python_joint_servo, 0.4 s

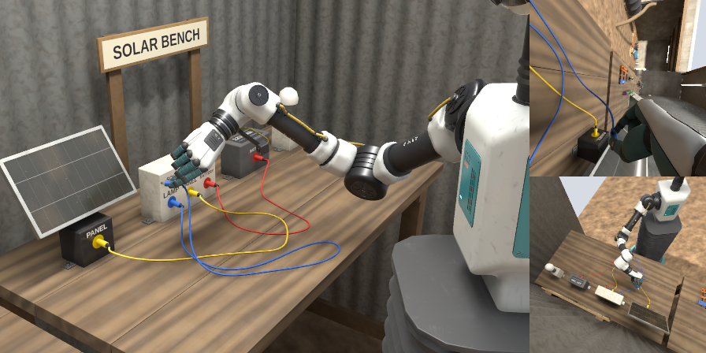R joints 32 40 99 78 -78 -95, 590 -326 1015, 75 3 -66, -5 100 -1, 0, tips 16 37 123, 16 59 125, 7 45 62, -10 42 56, -22 42 51. Torso joints 339. Base. Camera 334 812 1539, 5 -91 -40, -100 -7 2
arm.servo_j([0.559, 0.700, 1.724, 1.363, -1.361, -1.662])
arm.gripper.move(0.000)
arm.move_thumb(0.016, 0.037, 0.123)
arm.move_index(0.016, 0.059, 0.125)
arm.move_middle(0.007, 0.045, 0.062)
arm.move_ring(-0.010, 0.042, 0.056)
arm.move_little(-0.022, 0.042, 0.051)
torso.move(0.339)
base.move(0.000, 0.000, 0.000)

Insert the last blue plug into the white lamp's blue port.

arm.servo_j([0.367, 1.142, 1.742, 1.617, -1.031, -1.547])
arm.move_thumb(0.016, 0.040, 0.122)
arm.move_index(0.017, 0.055, 0.123)
arm.move_middle(0.007, 0.045, 0.063)
arm.move_ring(-0.011, 0.042, 0.056)
arm.move_little(-0.021, 0.041, 0.051)
